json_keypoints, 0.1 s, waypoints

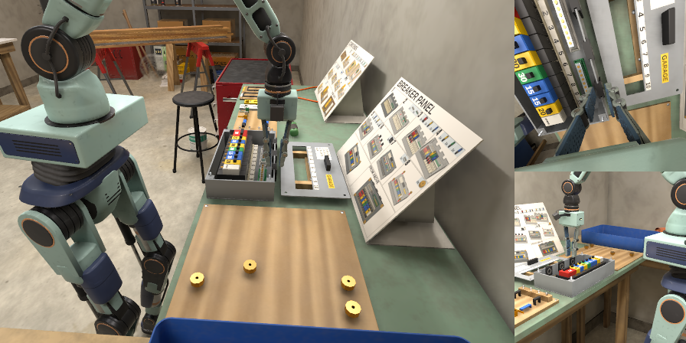R 481 136 82, 1 1 -100, 99 15 1, 22. Base. Camera 580 -583 486, -17 83 -53, 98 21 1
{"arm": {"points": [479.9, 135.8, 201.7, 460.2, 133.3, 81.5, 501.9, 139.6, 81.9]}, "base": [0.0, 0.0, 0.000]}

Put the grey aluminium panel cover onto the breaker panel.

{"arm": {"points": [506.8, 151.5, 229.3, 483.5, 147.9, 109.2, 531.1, 155.3, 109.4]}, "base": [0.6, -0.2, 0.000]}
